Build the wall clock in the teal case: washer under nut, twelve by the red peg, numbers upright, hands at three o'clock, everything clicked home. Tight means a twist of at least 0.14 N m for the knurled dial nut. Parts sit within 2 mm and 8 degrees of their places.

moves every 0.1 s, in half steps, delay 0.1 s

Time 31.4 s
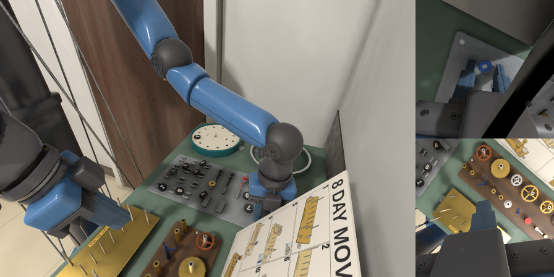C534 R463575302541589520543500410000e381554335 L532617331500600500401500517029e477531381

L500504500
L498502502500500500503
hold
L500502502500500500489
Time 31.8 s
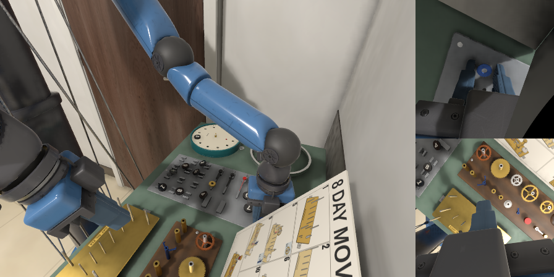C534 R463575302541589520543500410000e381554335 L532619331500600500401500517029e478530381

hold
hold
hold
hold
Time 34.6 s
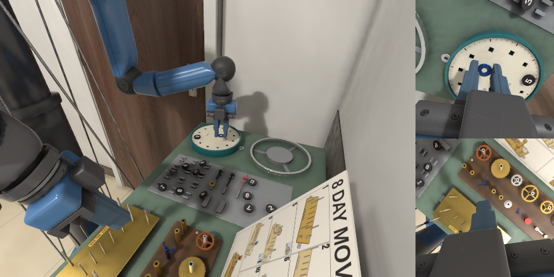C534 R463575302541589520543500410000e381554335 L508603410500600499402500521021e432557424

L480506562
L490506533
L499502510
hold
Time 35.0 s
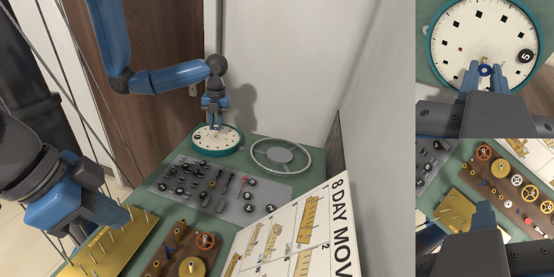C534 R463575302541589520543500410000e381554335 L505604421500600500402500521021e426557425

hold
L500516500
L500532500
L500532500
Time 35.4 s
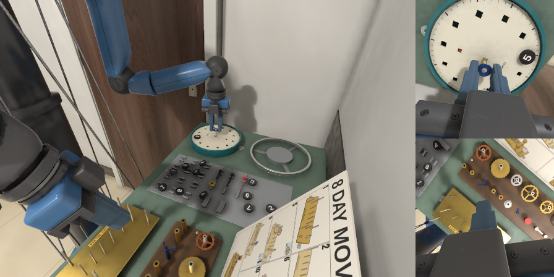C534 R463575302541589520543500410000e381554335 L505607421500600500402500521021e426557425

L500524500
L500516500
L500510500
L500508500
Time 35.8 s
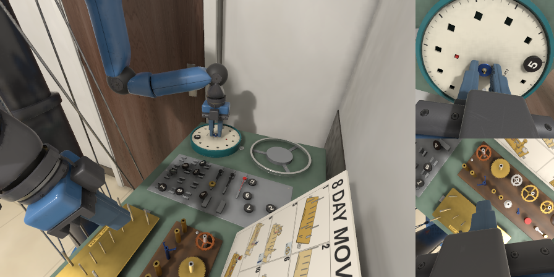C534 R463575302541589520543500410000e381554335 L505612421500600500402500521021e425557425

L500508500
hold
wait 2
L500500500500500500510
L500500500500500500508
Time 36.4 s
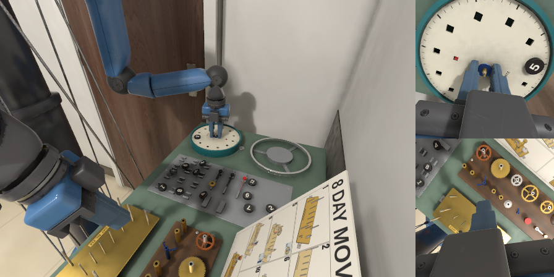C534 R463575302541589520543500410000e381554335 L505613421500600500402500521021e425557425

hold
hold
hold
hold
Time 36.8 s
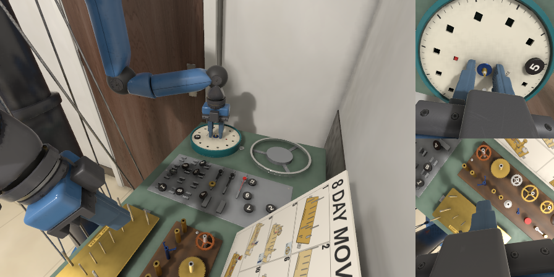C534 R463575302541589520543500410000e381554335 L505613421500600500402500521029e425557425

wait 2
L498480500
L498462494500496500500
L498462472500468500500
L498470448500438500500
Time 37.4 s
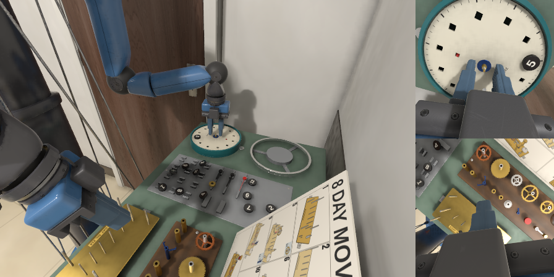C534 R463575302541589520543500410000e381554335 L505609421500600500402500520029e425557425

L497482428500424500500
L494492416500416500500
L494498412500412500500
L496500412500412500500
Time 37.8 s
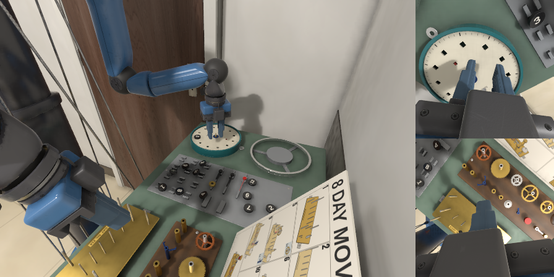C534 R463575302541589520543500410000e381554335 L504604406500600501406500466029e427557425

L496500412498412500500
L494500412498414500500
L494500412498414500500
L496502412498412500500
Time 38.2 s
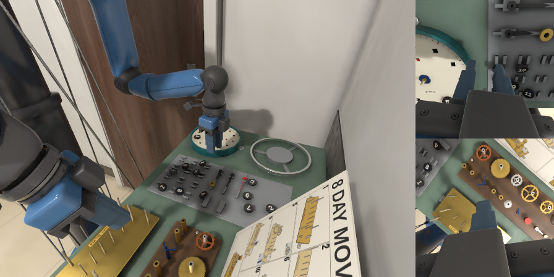C534 R463575302541589520543500410000e381554335 L502604386500600501448501415029e432557423

L496506412500412500500
L496510416500416500500
L495520436498432500500
L497528458498450500500
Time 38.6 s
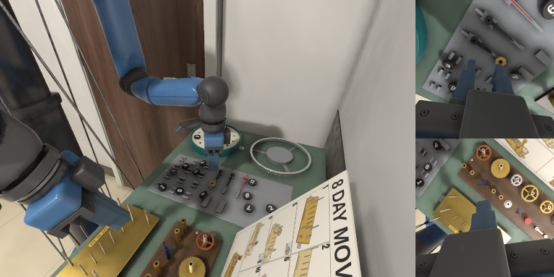C534 R463575302541589520543500410000e381554335 L501606367500600501511501401029e440556417

L498520478498474500500
L500506494498492498500
hold
L500500502500500500500
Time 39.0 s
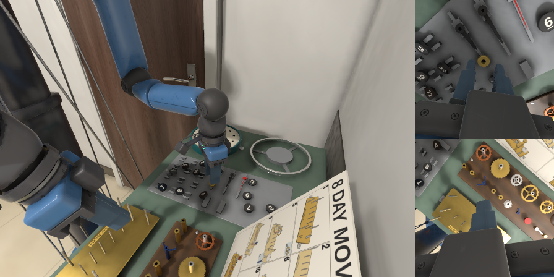C534 R463575302541589520543500410000e381554335 L501610361500600500534500406029e441556414

L500500500
L500500500500498500500
L500504500500490500500
L500510502500480500500
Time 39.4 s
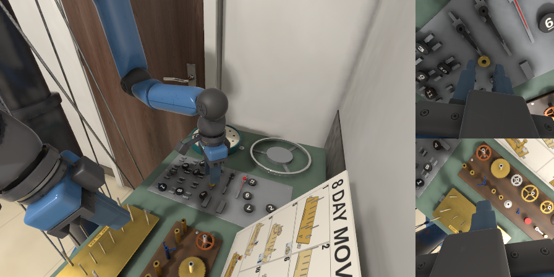C534 R463575302541589520543500410000e381554335 L501610361500600500535500406029e441556415

L500514502500474500500
L498516502500472500500
L498518500500478500500
L500520500500486500500
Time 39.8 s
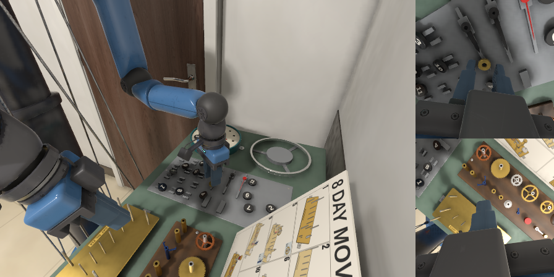C534 R463575302541589520543500410000e381554335 L500613362500600500552500414029e441556415

L500516500500492500500
L500510500
hold
L500500500
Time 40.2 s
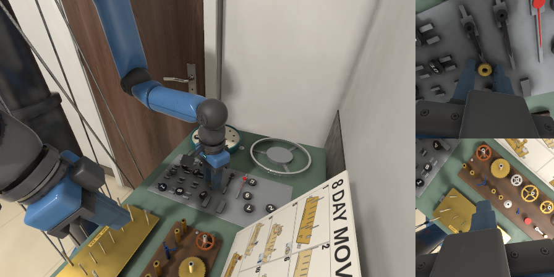C534 R463575302541589520543500410000e381554335 L500617362500600500558500418029e441556415

L500500500500500500471
hold
hold
hold
hold
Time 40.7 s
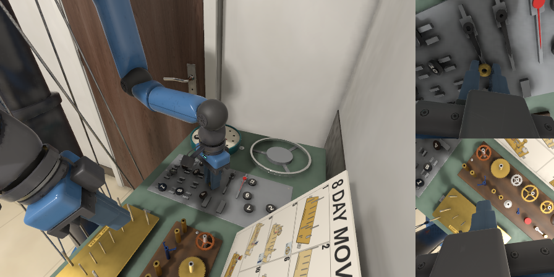C534 R463575302541589520543500410000e381554335 L500617362500600500558500418018e441556415

hold
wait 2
L500480500
L500458504500496500500
L502444524500472500500
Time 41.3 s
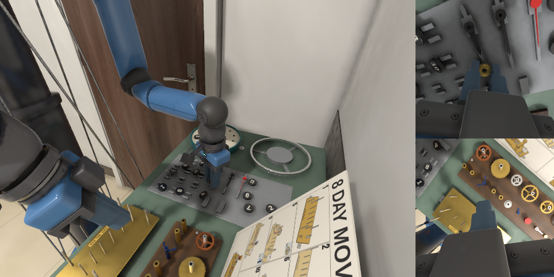C534 R463575302541589520543500410000e381554335 L501614362500600500558500419017e441556415

L501442548500446500500
L503460568500428500500
L506482582500416500500
L506494588502412500500
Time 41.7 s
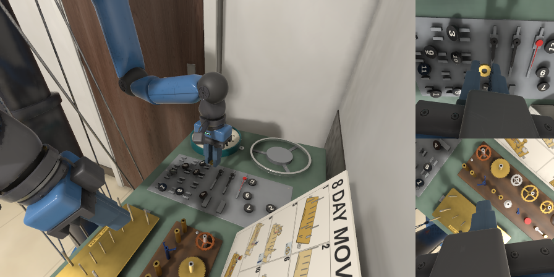C534 R463575302541589520543500410000e381554335 L501603373500600500588500452017e438556419

L506498588502414500500
L506500588502412500500
L506502588502412500500
L506500588502412500500
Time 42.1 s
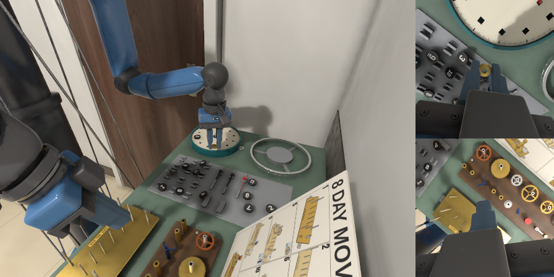C534 R463575302541589520543500410000e381554335 L503603393500600500598500518017e431557424

L506500590502412500500
L506500588502414500500
L506502584502418500500
L505504568502430500500
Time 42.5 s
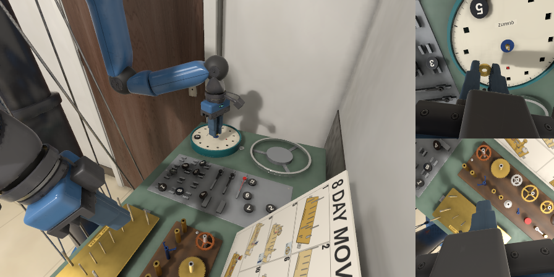C534 R463575302541589520543500410000e381554335 L504603413499600500566500576017e427557425

L503506546502448500500
L502504524502472500500
hold
hold
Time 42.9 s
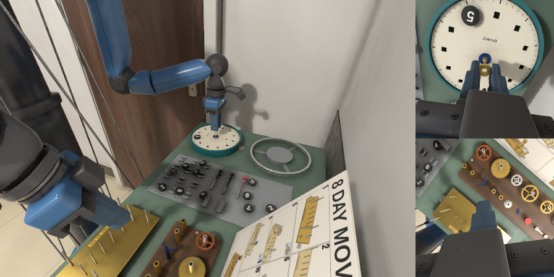C534 R463575302541589520543500410000e381554335 L505604422499600500538500593017e426557425

hold
L500516500
L500530500
L500530500
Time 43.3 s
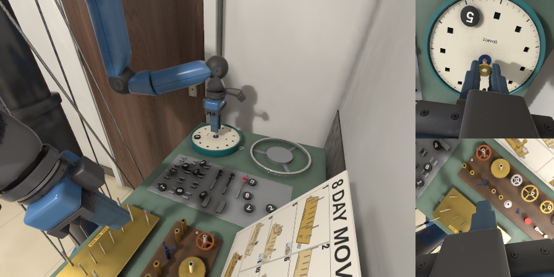C534 R463575302541589520543500410000e381554335 L505607421499600501538500592017e426557425

L500522500
L500514500
L498510500
L498508500
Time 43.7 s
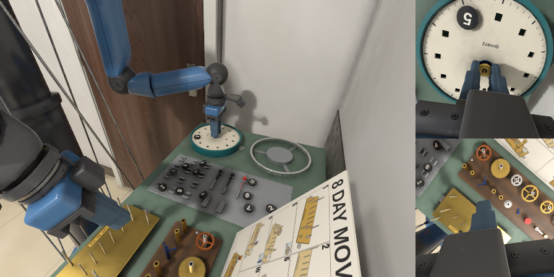C534 R463575302541589520543500410000e381554335 L505611421499600501538500592017e425557425

L500506500
hold
hold
L500502500500544498500
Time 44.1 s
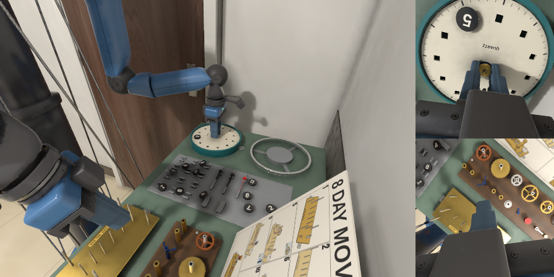C534 R463575302541589520543500410000e381554335 L505612421499600500538500592017e425557425

L500502500498590498500
L500502500500604500500
L500502500500606500500
L500502500500606500500
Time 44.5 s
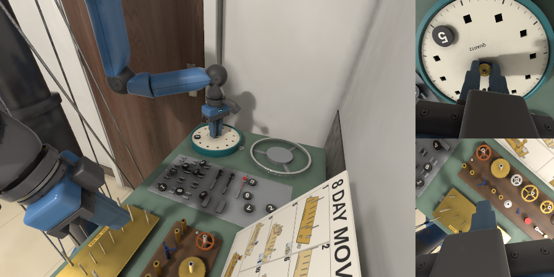C534 R463575302541589520543500410000e381554335 L505612421500600500586500552017e425557425

L500502500500606500500
L500502500500606500500
L500502500500606500500
L500502500500608500500
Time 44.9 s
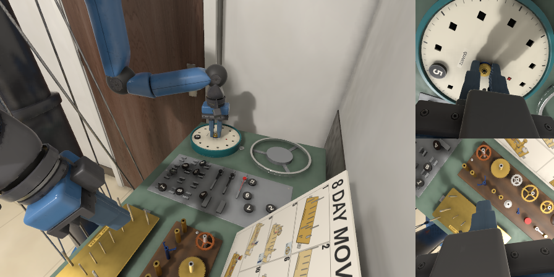C534 R463575302541589520543500410000e381554335 L505612421500600500596500473017e425557425

L500502500500606500500
L500502500500606500500
L500502500500606500500
L500502500500606502500
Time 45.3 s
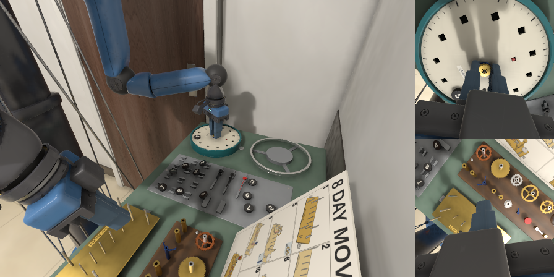C534 R463575302541589520543500410000e381554335 L505612421500600500547500411017e425557425

L500502500500606502500
L500502500500606500500
L500502500500606500500
L500502500500606500500
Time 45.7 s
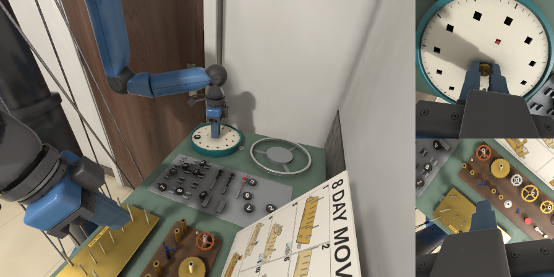C534 R463575302541589520543500410000e381554335 L505612421500600500468500405017e425557425

L500502500500606500500
L500502500500606500500
L500502500500606500500
L500502500500606500500
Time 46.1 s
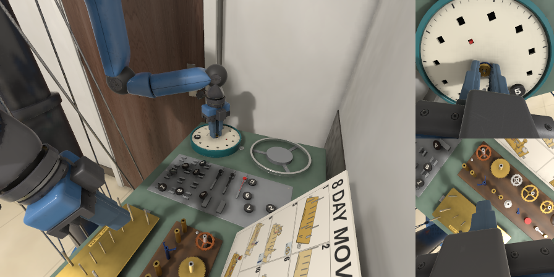C534 R463575302541589520543500410000e381554335 L505612421500600500409500458017e425557425

L500502500500608500500
L500502500500608500500
L500502500500606500500
L500502500500606500500
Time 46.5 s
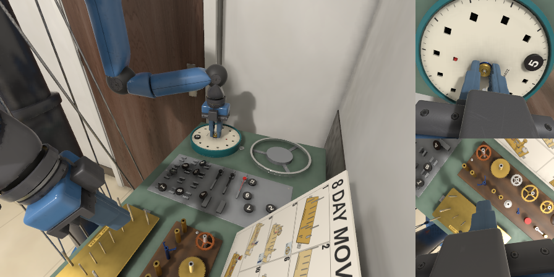C534 R463575302541589520543500410000e381554335 L505612421500600500407500538017e425557425

L500502500500606500500
L500502500500606500500
L500502500500598500500
L500502500500562500500
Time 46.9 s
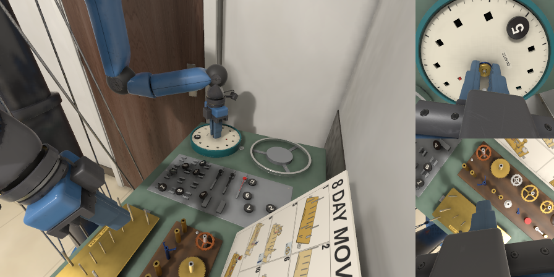C534 R463575302541589520543500410000e381554335 L505612421500600500462500593017e425557425

hold
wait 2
L500502500500500500510
L500502500500500500508
hold
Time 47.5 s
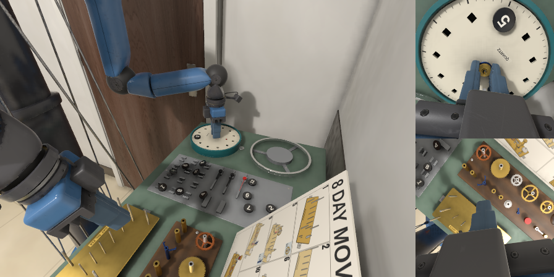C534 R463575302541589520543500410000e381554335 L505612421500600500480500598017e425557425

hold
L500498500500478500500
L500496500500436500500
L500496500500408500500
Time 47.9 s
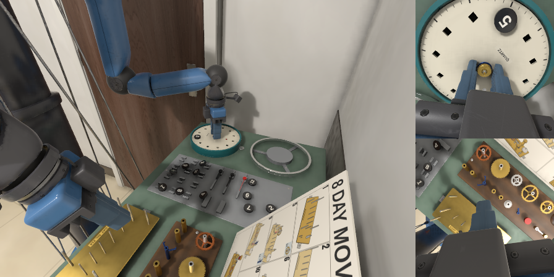C534 R463575302541589520543500410000e381554335 L505612421500600500473500596025e425557425

L500498500500400500500
L500500500500400500500
L500500500500400500500
L500500500500400500500
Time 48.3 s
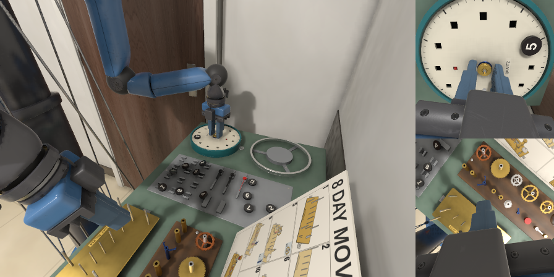C534 R463575302541589520543500410000e381554335 L505612421500600500415500553025e425557425

L500500500500402500500
L500500500500402500500
L500500500500400500500
L500500500500400502500
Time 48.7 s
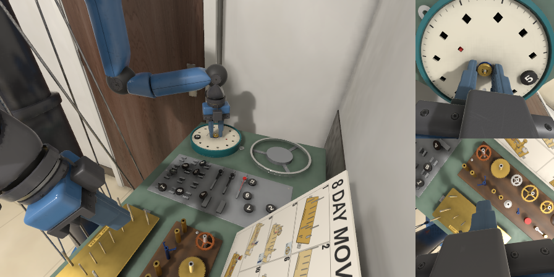C534 R463575302541589520543500410000e381554335 L505612421500600500402500479025e425557425

L500498500500400502500
L500498500500400500500
L498500500502400500500
L498500500500400500500
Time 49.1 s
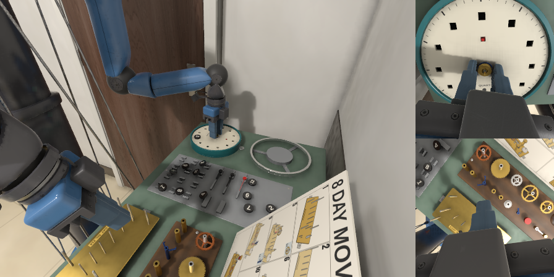C534 R463575302541589520543500410000e381554335 L505612421500600500444500417025e425557425

L500500500500400500500
L500500500500400500500
L500500500500400500500
L500500500500400500500
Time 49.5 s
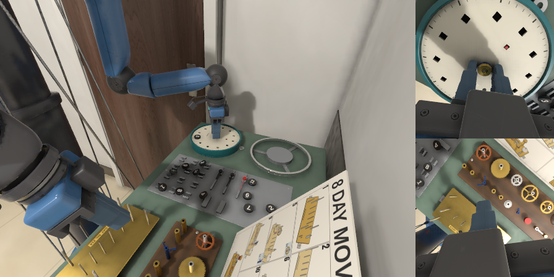C534 R463575302541589520543500410000e381554335 L505612421500600500518500402025e425557425

L500500500500400500500
L500498500500400500500
L500498500500400500500
L500500500500400500500
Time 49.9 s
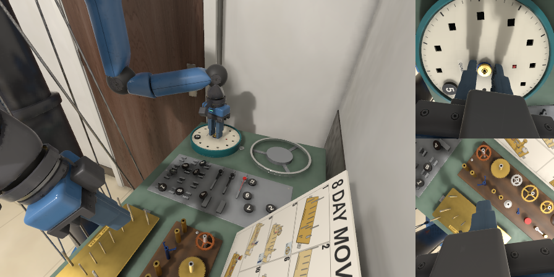C534 R463575302541589520543500410000e381554335 L505612421500600500582500443025e425557425

L500500500500400500500
L500500500500400500500
L500500500500400500500
L500500500500400500500
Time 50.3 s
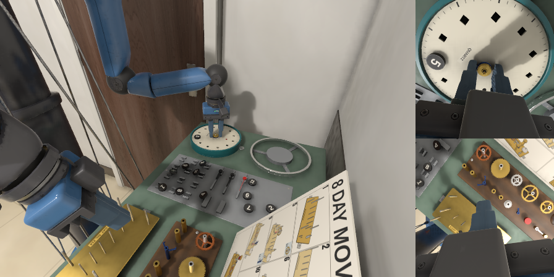C534 R463575302541589520543500410000e381554335 L505612421500600500599500516025e425557425

L500500500502400500500
L500500500502400500500
L500498500500402500500
L500498500500424500500
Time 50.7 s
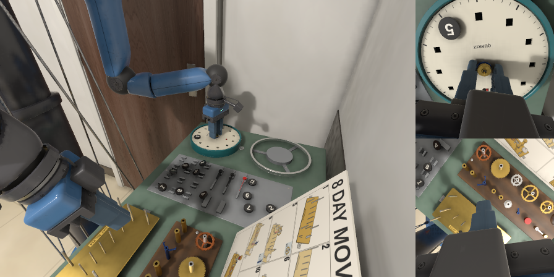C534 R463575302541589520543500410000e381554335 L505612421500600500559500580025e425557425

L500500500500464500500
hold
hold
L500500500500500500475
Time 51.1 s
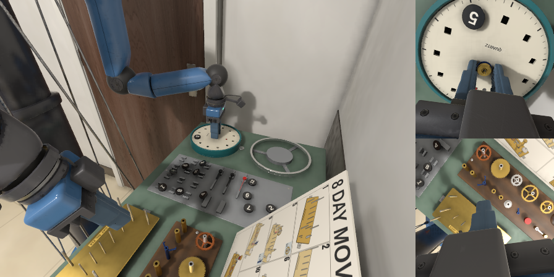C534 R463575302541589520543500410000e381554335 L505612421500600500528500596025e425557425

hold
hold
hold
hold
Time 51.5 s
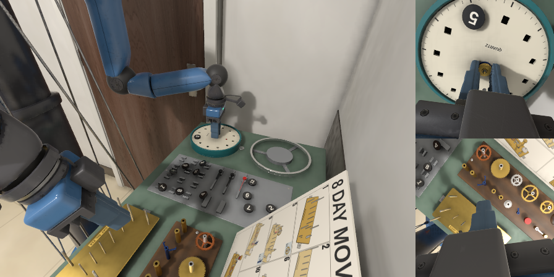C534 R463575302541589520543500410000e381554335 L505612421500600500528500596018e425557425

hold
L500500500500524500500
L500500500500564500500
L500502500500590500500
L500502500500598500500
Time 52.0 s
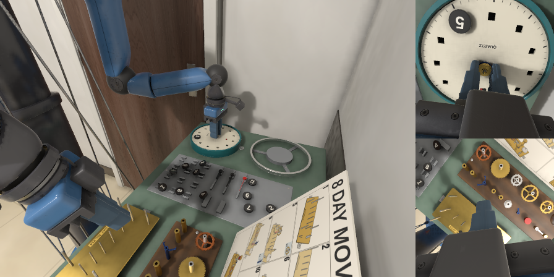C534 R463575302541589520543500410000e381554335 L505612421500600500557500582018e425557425

L500502500500600500500
L500502500500600500500
L500502500498600500500
L500502500498600500500
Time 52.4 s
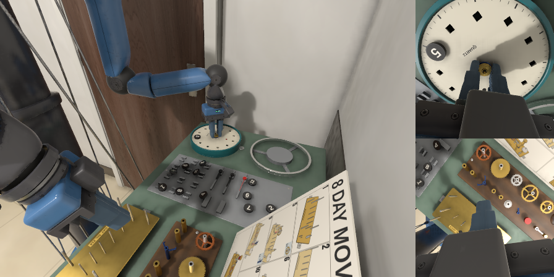C534 R463575302541589520543500410000e381554335 L505612421500600500598500519018e425557425

L500502500500600500500
L500502500500602500500
L500502500500600500500
L500502500500600500500
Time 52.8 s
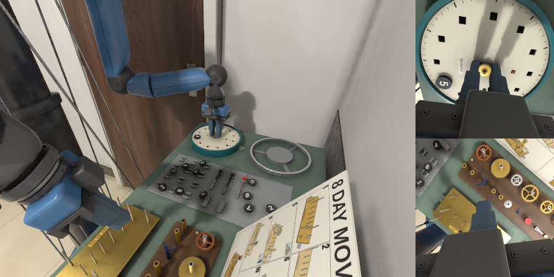C534 R463575302541589520543500410000e381554335 L505612421500600500583500445018e425557425

L500502500500600500500
L500502500500600500500
L500502500500600500500
L500502500500600500500
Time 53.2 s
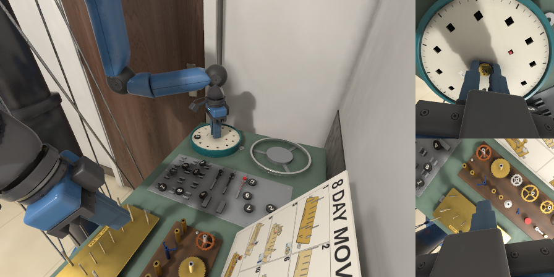C534 R463575302541589520543500410000e381554335 L505612421500600500521500402018e425557425

L500502500500600500500
L500502500500600500500
L500502500500600500500
L500502500500600500500
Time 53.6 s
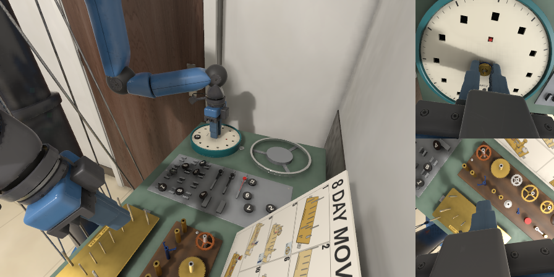C534 R463575302541589520543500410000e381554335 L505612422500600500447500415018e425557425

L500502500500600500500
L500502500500600500500
L500502498500600500500
L500502498500600500500
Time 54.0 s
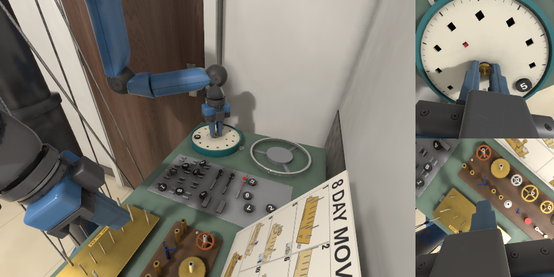C534 R463575302541589520543500410000e381554335 L505612422500600500403500476018e425557425

L500502500500600500500
L500502500500600500500
L500502500500600500500
L500502500500600500500
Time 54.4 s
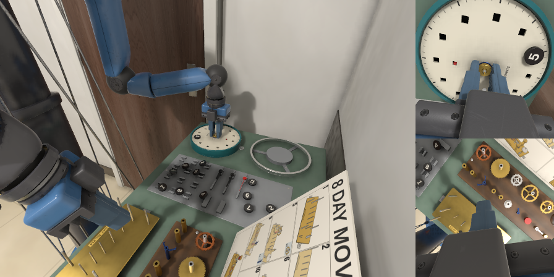C534 R463575302541589520543500410000e381554335 L505612421500600500414500551018e425557425

L500502500500600500500
L500502500500600500500
L500502500500576500500
L500502500500536500500
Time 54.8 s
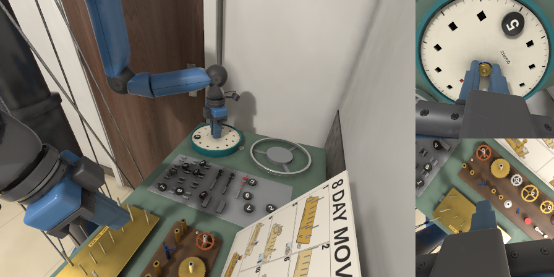C534 R463575302541589520543500410000e381554335 L505612421500600500471500596018e425557425

hold
hold
L500502500500500500510
L500502500500500500507
hold
